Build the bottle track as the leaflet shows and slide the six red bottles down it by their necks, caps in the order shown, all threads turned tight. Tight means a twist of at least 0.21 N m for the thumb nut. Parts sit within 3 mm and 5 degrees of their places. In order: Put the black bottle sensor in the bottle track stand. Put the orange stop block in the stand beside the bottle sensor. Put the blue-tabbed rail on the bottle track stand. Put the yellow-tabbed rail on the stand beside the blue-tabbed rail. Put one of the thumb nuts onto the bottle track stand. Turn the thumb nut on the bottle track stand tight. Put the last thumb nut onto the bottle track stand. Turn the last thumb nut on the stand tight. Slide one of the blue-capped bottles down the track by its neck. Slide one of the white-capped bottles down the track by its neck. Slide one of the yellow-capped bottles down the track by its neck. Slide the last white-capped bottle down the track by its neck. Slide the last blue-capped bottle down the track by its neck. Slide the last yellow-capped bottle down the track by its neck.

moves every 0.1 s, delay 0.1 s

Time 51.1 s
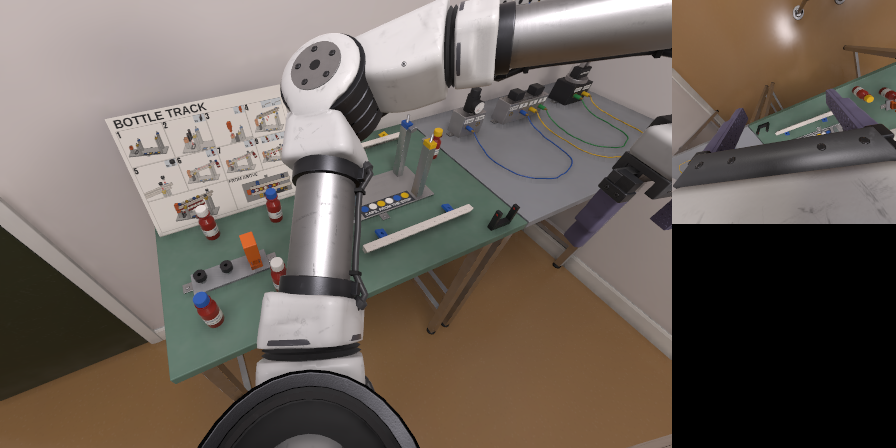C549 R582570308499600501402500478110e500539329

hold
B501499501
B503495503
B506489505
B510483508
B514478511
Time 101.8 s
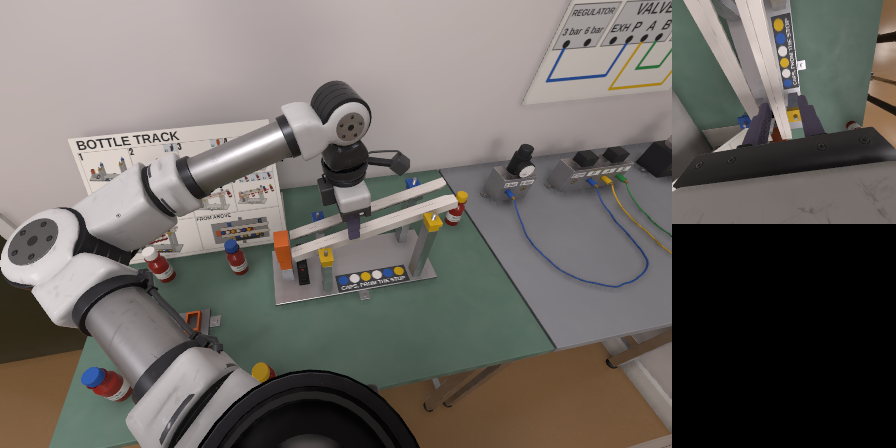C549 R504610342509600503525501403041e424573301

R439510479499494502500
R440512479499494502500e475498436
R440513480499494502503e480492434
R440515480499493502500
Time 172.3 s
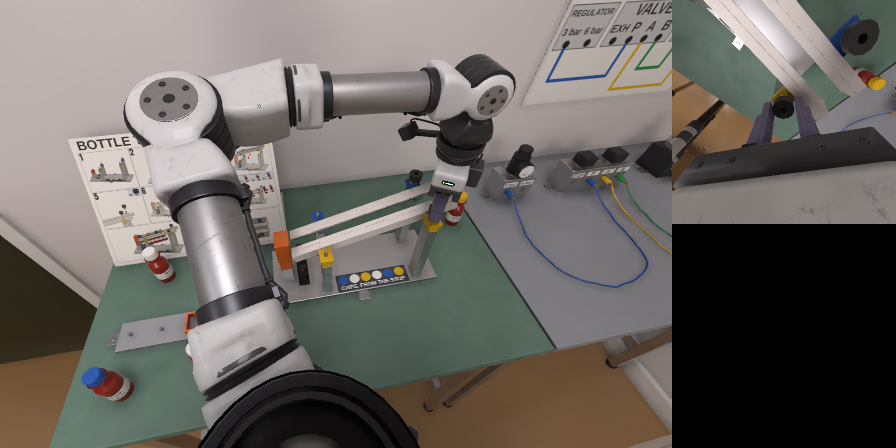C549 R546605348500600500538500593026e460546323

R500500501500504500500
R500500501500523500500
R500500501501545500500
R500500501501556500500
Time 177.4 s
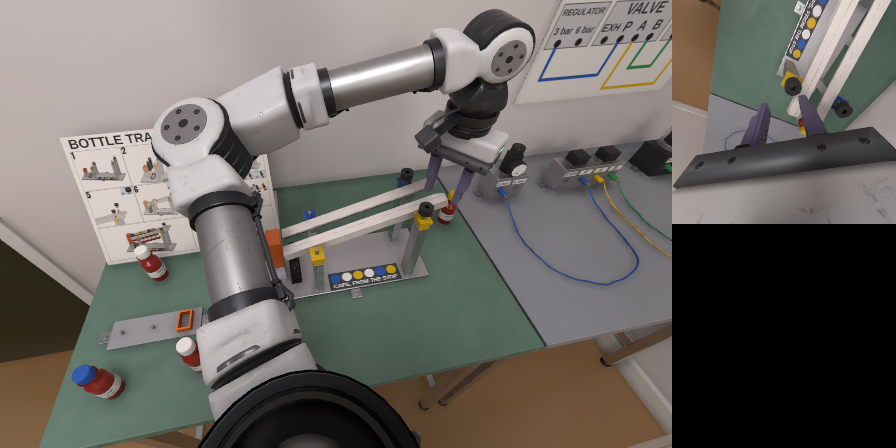C549 R547593348500600500424500565040e461554327

B481463497
B480460497
B480460497
B480461497
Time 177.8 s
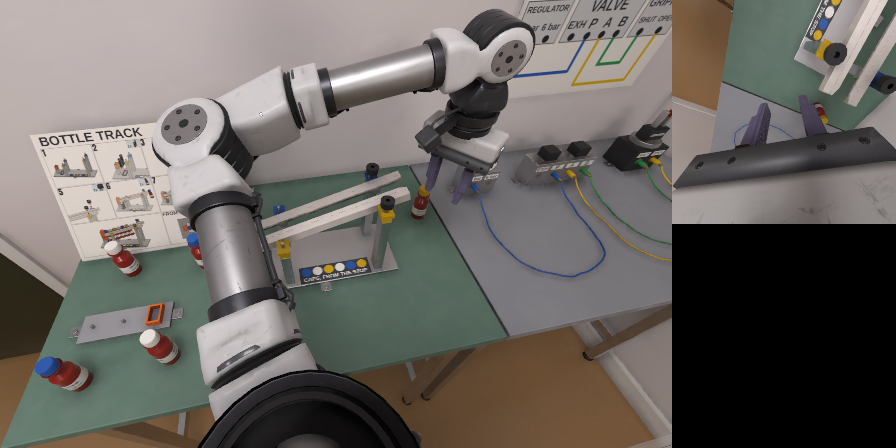C549 R547593348500600500424500565040e459554328

B482465497
B484469497
R499500500 B488476498
B492483499
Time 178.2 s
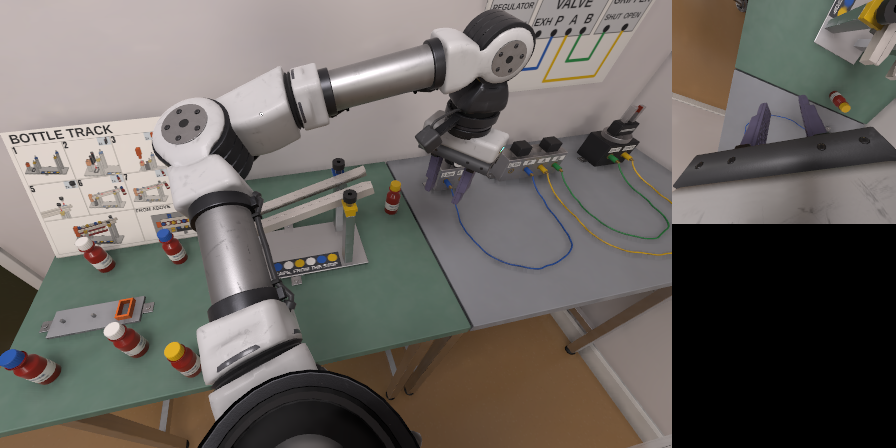C549 R546593348500600500424500565040e461554327

B496492500
hold
hold
hold
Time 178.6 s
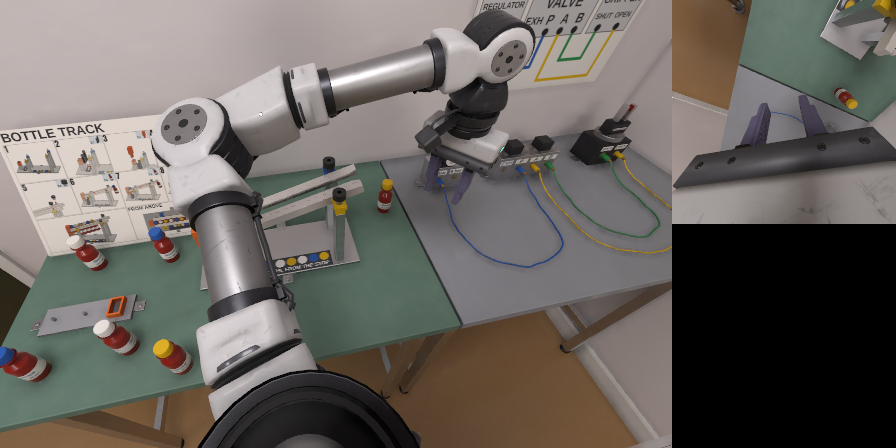C549 R547593348500600500424500565040e462554327

hold
R489500499500498500500
R474501499501496499500
R457503499502493499500e459496476
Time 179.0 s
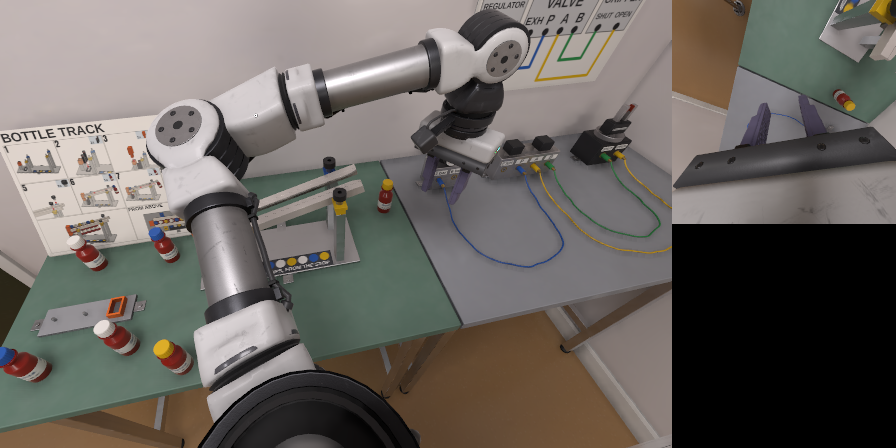C549 R543593348500600500422500563040e460555327

R446505498502491499500e450491465
R440506498502489499500e447496460
R438508498502487498503e450507459
R438510500502486498500
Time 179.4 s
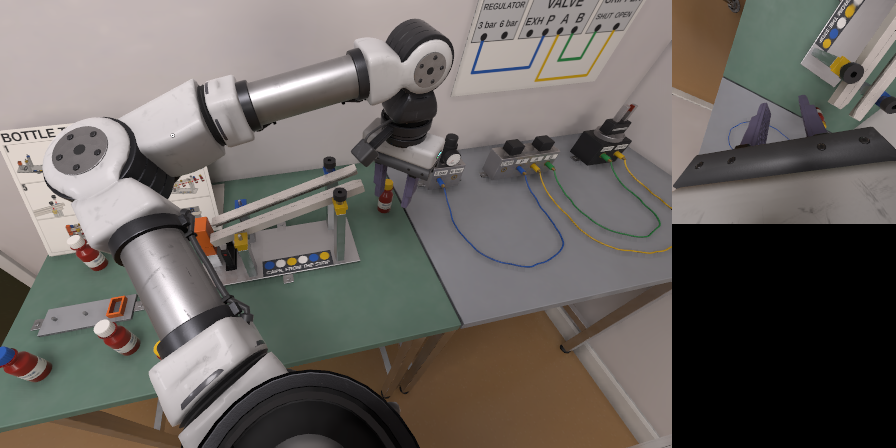C549 R522595347502600504415500552040e441553314

R438511501503485499504
R438511502503485499500
R438510502504484499500
R438510503504484499500
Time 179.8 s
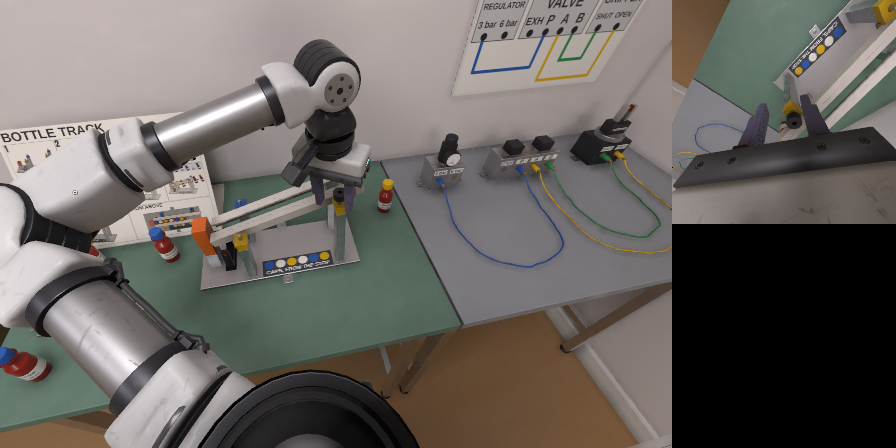C549 R496600347503600508406500533044e423559296

R438510505504483500500
R437510506503483500500
R437509507504483500503
R437508508504483500500
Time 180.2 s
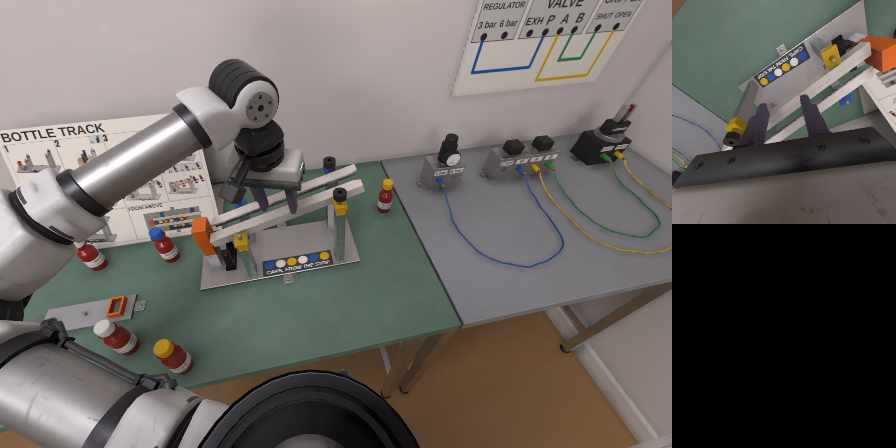C549 R470604349502599514400500509044e412565276

R437508508504483501505
R438510509504483501500
R438511509504484501500
R438512509504485501500
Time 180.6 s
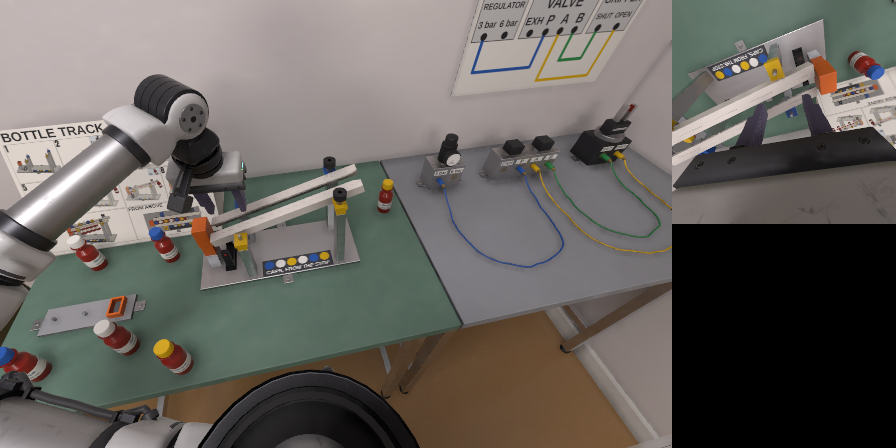C549 R444607352497598520401500485049e408570262

R438514509504485501500
R439517509503486501500
R441521508503487501503
R444525507503488502500
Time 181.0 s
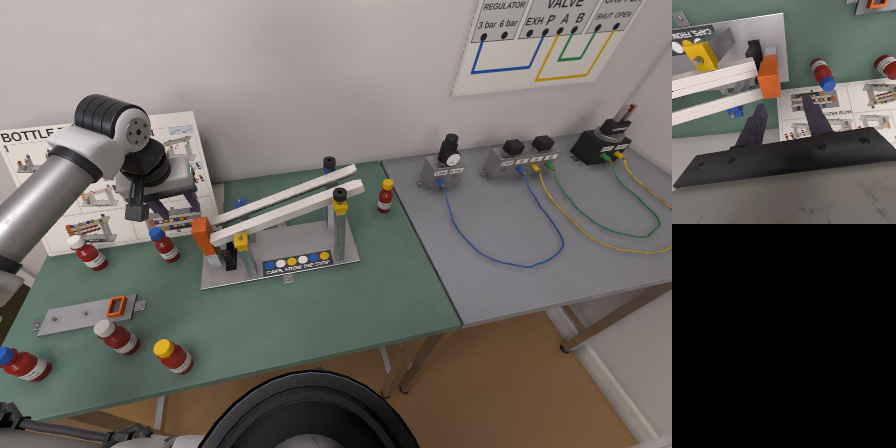C549 R416615356491597524407501463049e407575255

R449527505503489502500
R462524503502492502500
R475519502501495501500
R488510501
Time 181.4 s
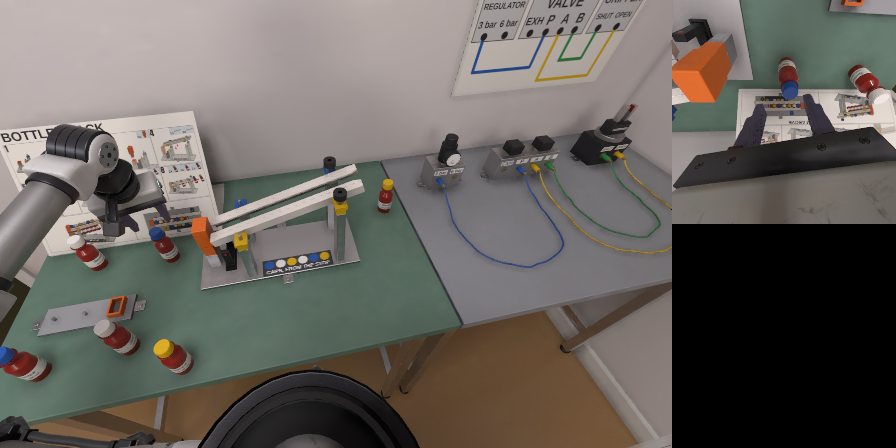C549 R400624357487596525412500453052e407579253

hold
hold
hold
hold
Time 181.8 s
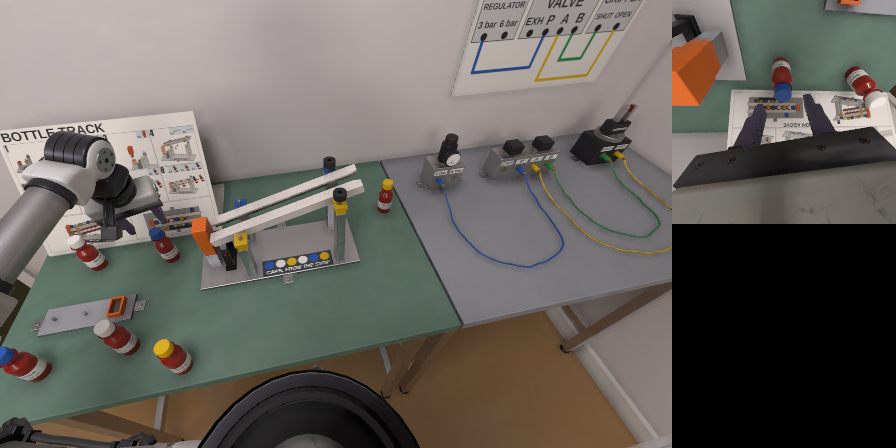C549 R398625357486596525412500452052e407580253

R500507502
R500514503
R499519504
R498518504
R498516504
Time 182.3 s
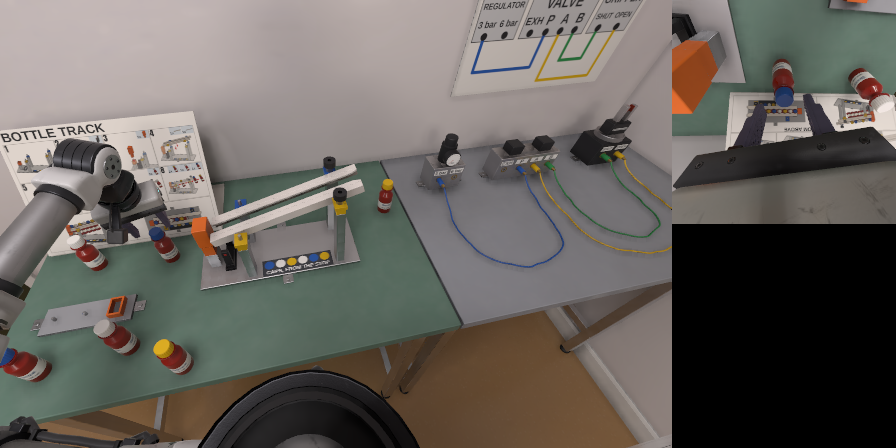C549 R398630358486596525412500452052e407582254

R498513503
R499508501
hold
R500500500
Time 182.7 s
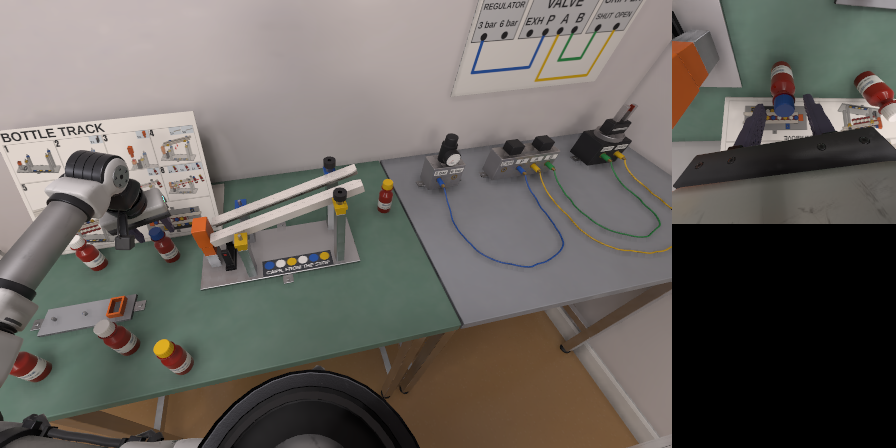C549 R397636359486596525412500452052e407585255

R500500500501500500465
hold
hold
hold
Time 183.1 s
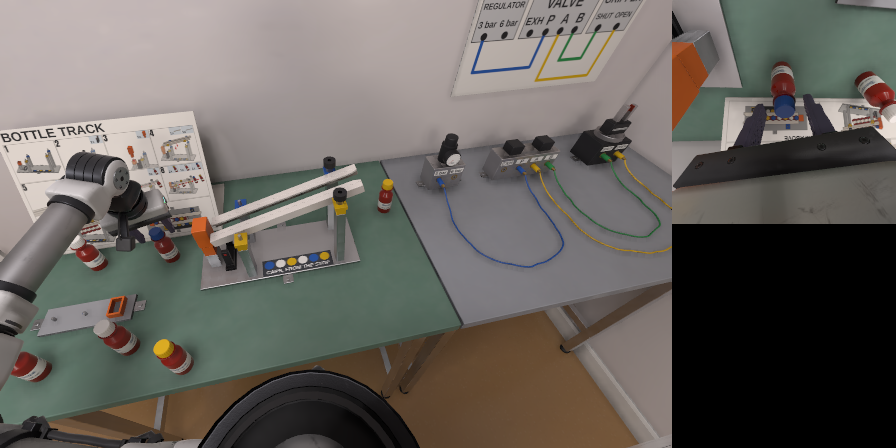C549 R397636359486596526412500452052e407585254

hold
hold
hold
hold
hold
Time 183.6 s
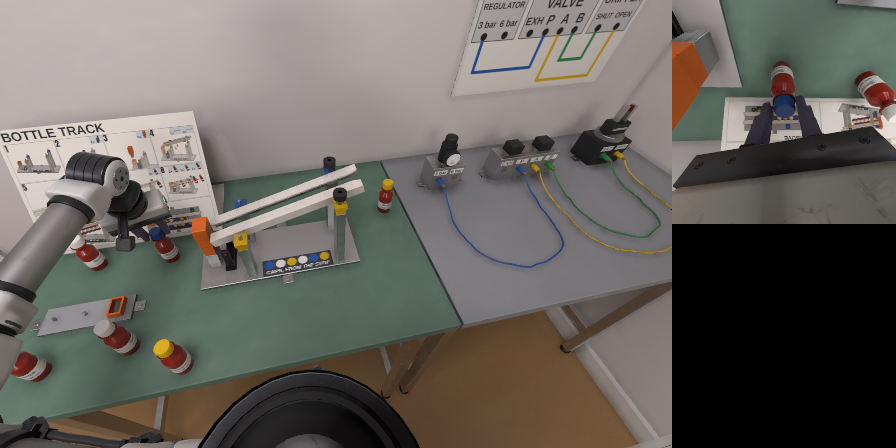C549 R397636359486596526412500452027e407585254

hold
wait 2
R500487501e500497502
R502473502
R509457507
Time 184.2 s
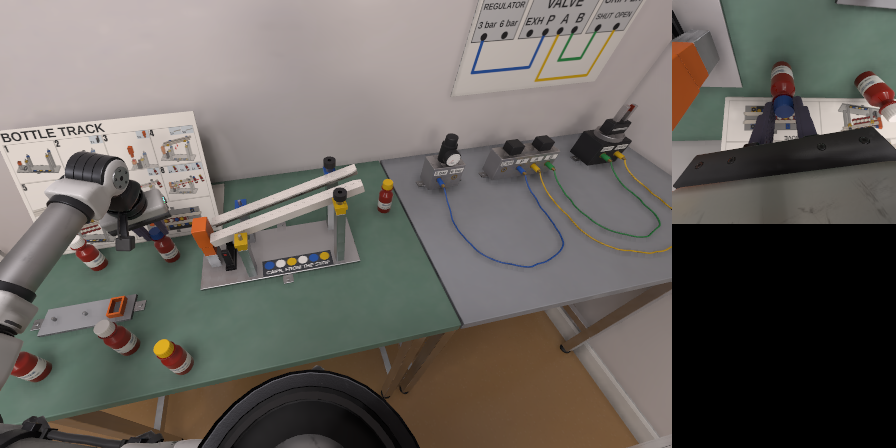C549 R398634359486596526412500452026e407585254

R518449512
R528446517499499500500
R535450520499498500500
R541455522499493499500
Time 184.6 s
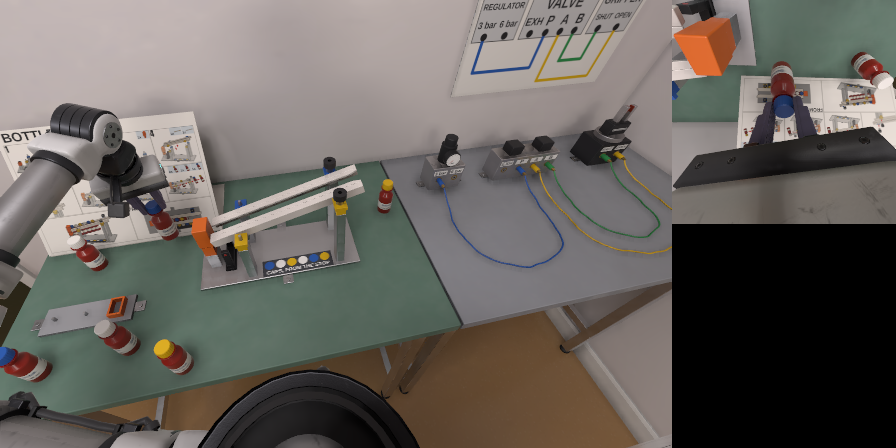C549 R404615363486596525413500451026e408575260

R544459522498487498500e512474538
R547462521496481497500
R549464520495477496500
R552467518496474496500
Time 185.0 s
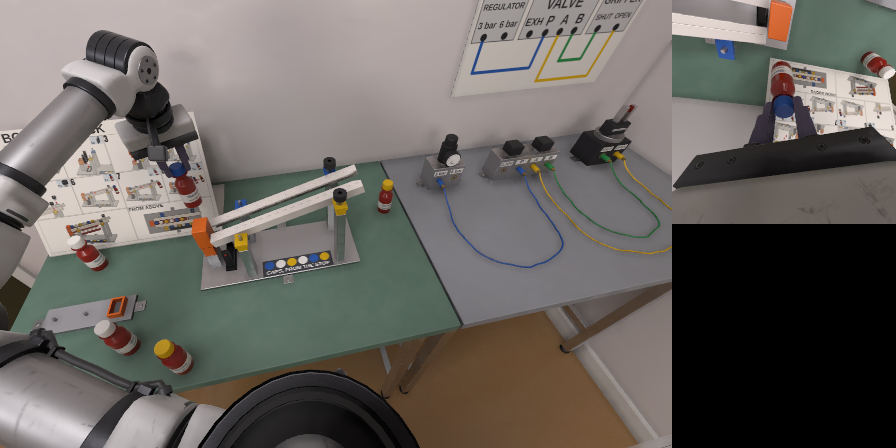C549 R422598373485597520422500437026e413563276

R554469517496472495500
R557472515496471494500
R559474514497471494500
R560476512498471494500
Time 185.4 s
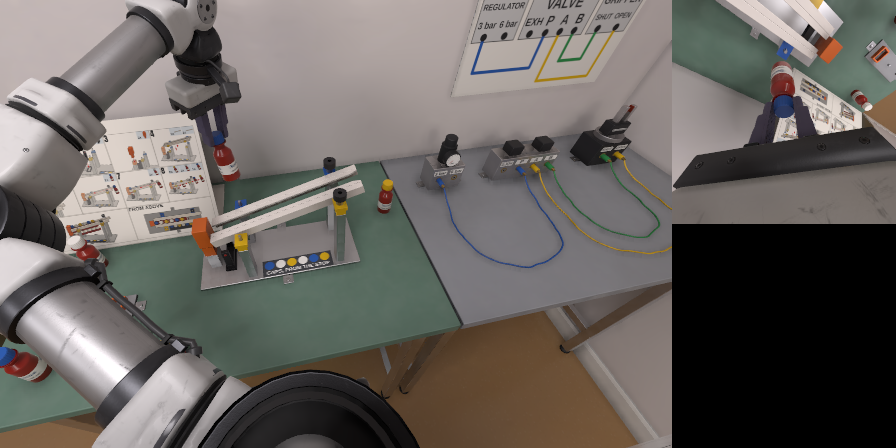C549 R444585380486599508452500412026e424552294

R561478510498471493500
R562481507499472493500
R564485505499474494500
R565489502500477495500
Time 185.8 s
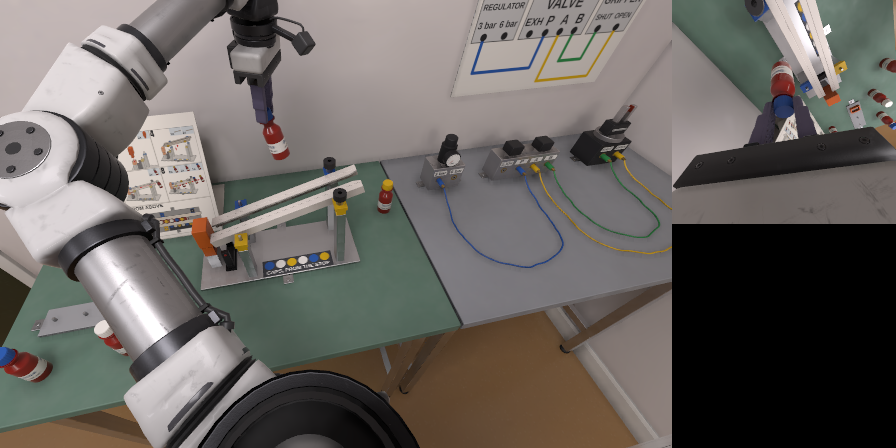C549 R469576384493600501491500400026e437546307

R566493500500480495500
R565500496500486496500
R563508492500492498500
R557521488
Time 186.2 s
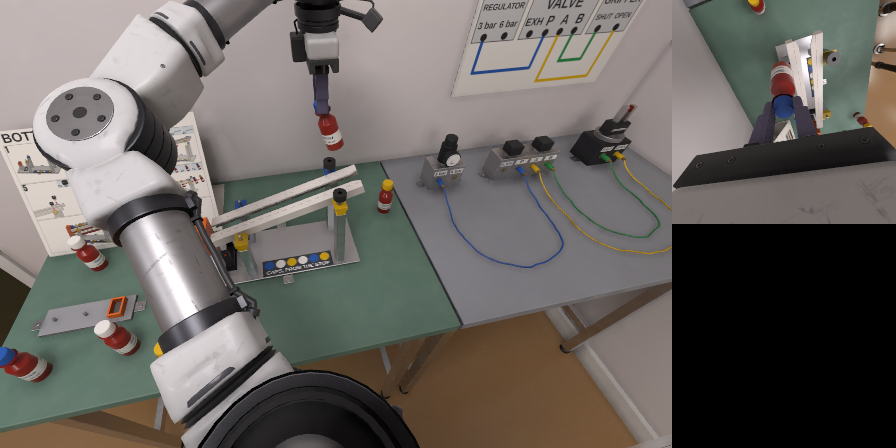C549 R496573385499600500519500402026e448543315

R549532485
R534543485e500521509
R521548486
R509543490
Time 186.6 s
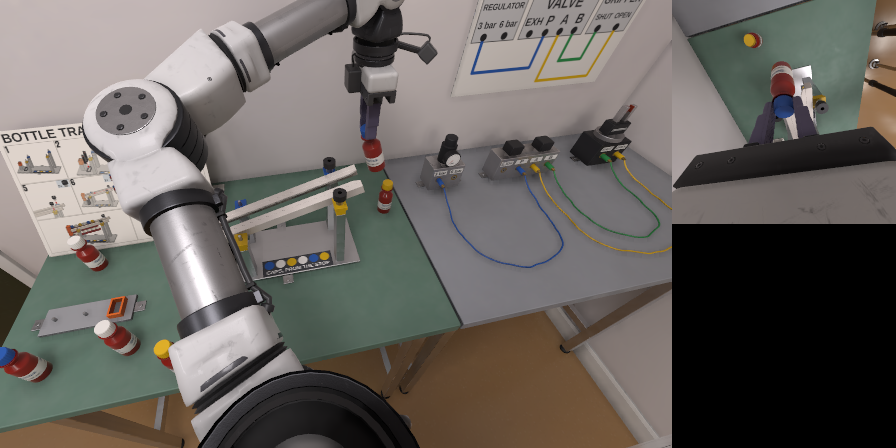C549 R516585379499600500522501402026e452547320

R502531494
R500516497
hold
hold
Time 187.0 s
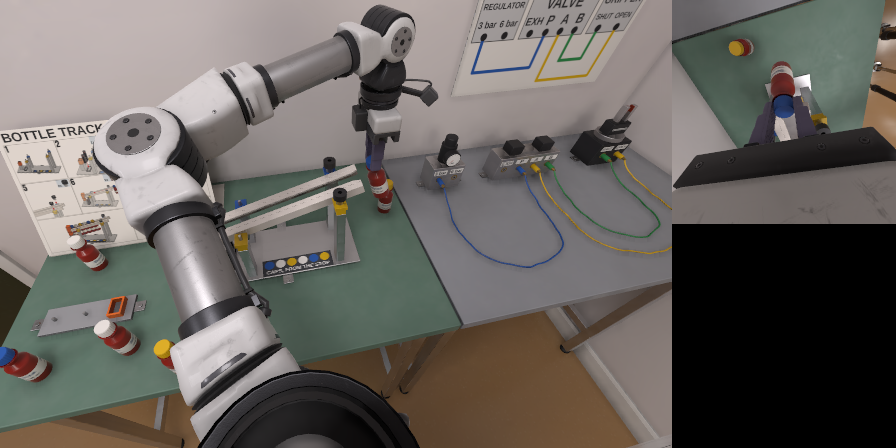C549 R518598376500600500522500402026e449554320

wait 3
R499500501
hold
R499500500
hold
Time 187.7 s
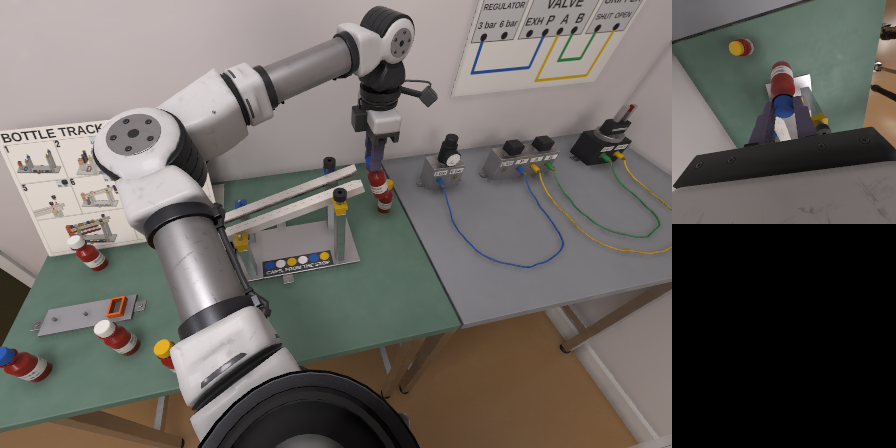C549 R518599376500600500522500402026e449554320

hold
R493501498
R486503496
R482504496
R482505496
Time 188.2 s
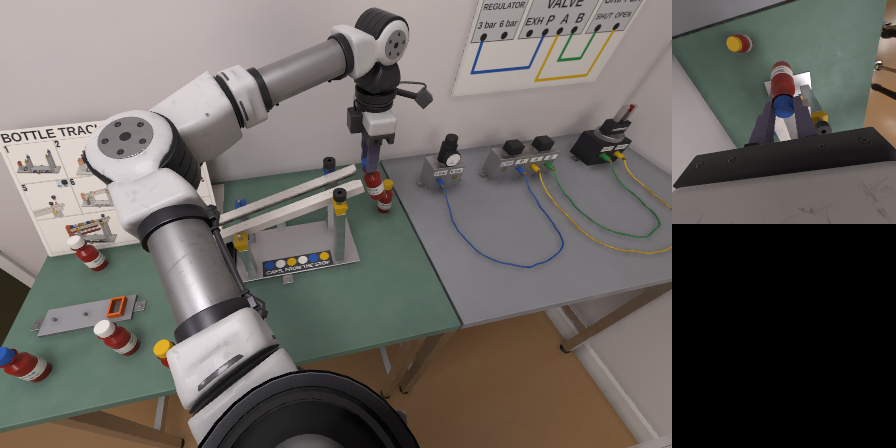C549 R515599375500600500522500402026e447554319

R483505496
R484505496
R487505497
R490506498500500500511
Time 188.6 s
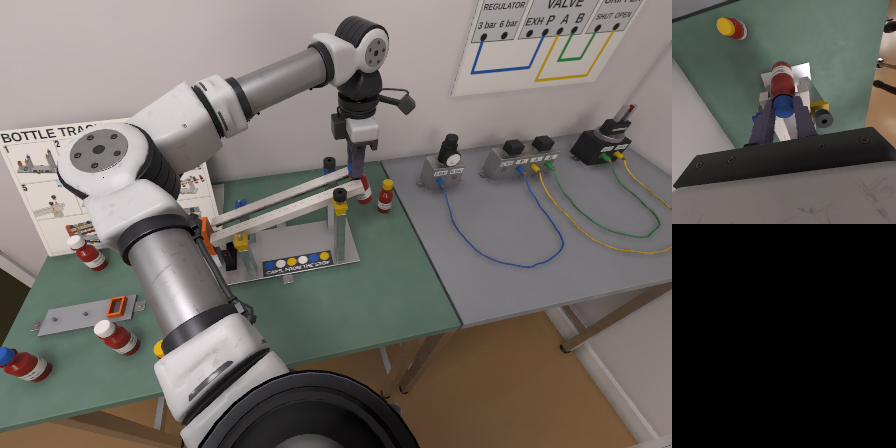C549 R508601374500600500522500402026e441556315

R494504499
hold
hold
hold
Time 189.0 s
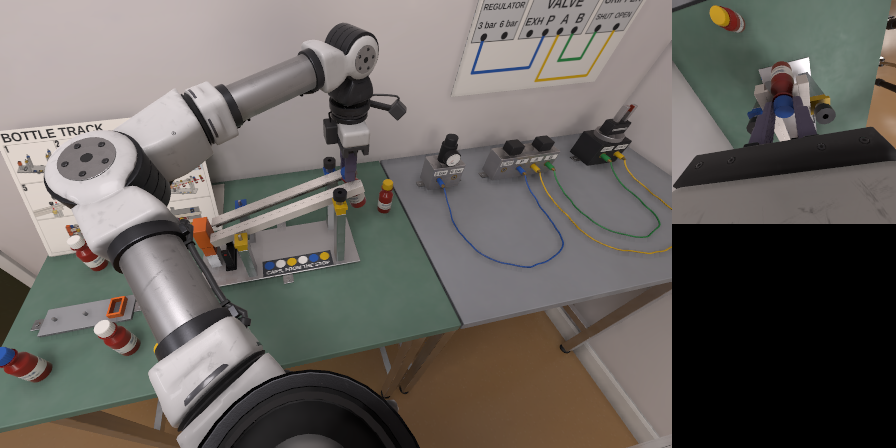C549 R506603373500600500522500402026e439557314

hold
hold
hold
hold
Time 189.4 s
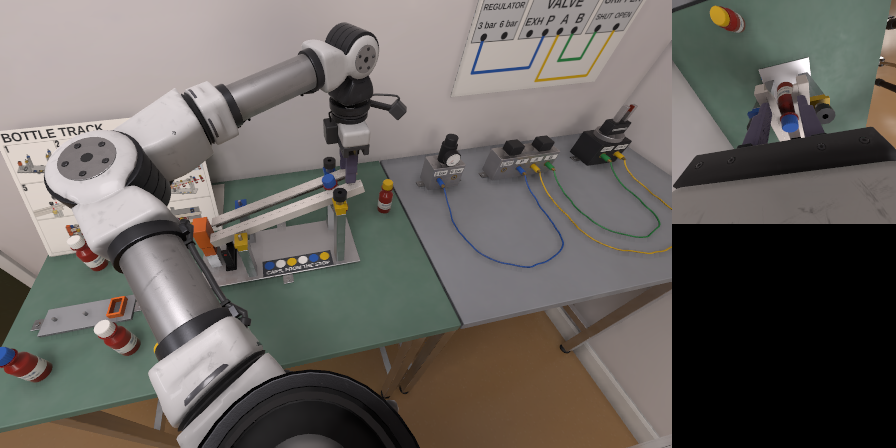C549 R506603373500600500522500402037e439557314

hold
hold
hold
hold
